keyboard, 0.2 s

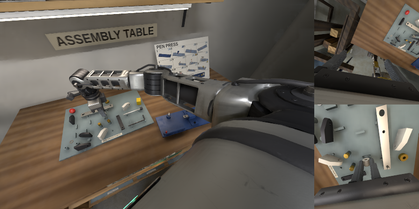R -286 440 340, 0 100 0, -43 0 90, 19. L -530 95 10, 0 100 0, 79 0 62, 110. Base. Head -38 48. Camera 1345, 0 74 67, 100 0 0

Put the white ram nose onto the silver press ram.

R> d17 r30 x19
